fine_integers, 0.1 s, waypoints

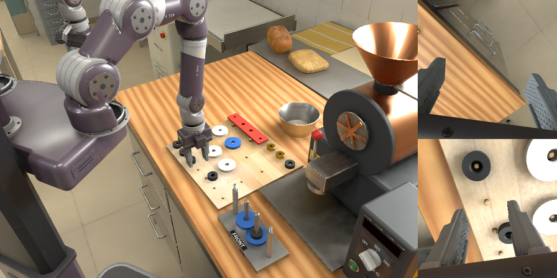R 316 -276 58, -1 -1 -100, 81 -58 -1, 47. L 336 100 315, 0 0 -100, 0 100 0, 94. Base. Camera -425 -744 847, 68 38 -63, 44 -89 -7
31603,-27604,5827,-27931,-14359,256,4695,33560,10027,31541,0,-31398,-38,9400,0,0,0

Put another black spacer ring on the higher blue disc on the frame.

34226,-23821,5442,-27858,-14368,-9,4695,33537,9983,31550,-1,-31405,-6,9400,32,-4,7
